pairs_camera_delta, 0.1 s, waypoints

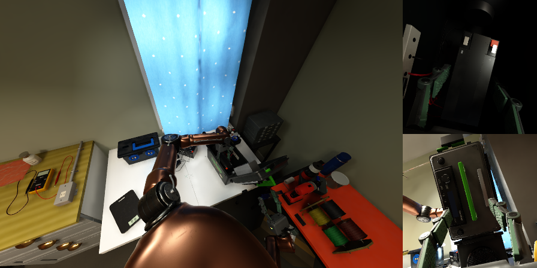R 366 350 742, -36 -93 4, 90 -33 30, 80. L 178 214 1061, 14 85 52, -90 33 -30, 82. Camera 1010, 0 -68 -74

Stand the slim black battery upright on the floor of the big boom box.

R: position x=+0 y=-1 z=+0 rotation rx=-0.1 ry=+0.1 rz=+0.2 grip=+1 | L: position x=-10 y=-59 z=-37 rotation rx=-0.1 ry=-0.1 rz=+0.0
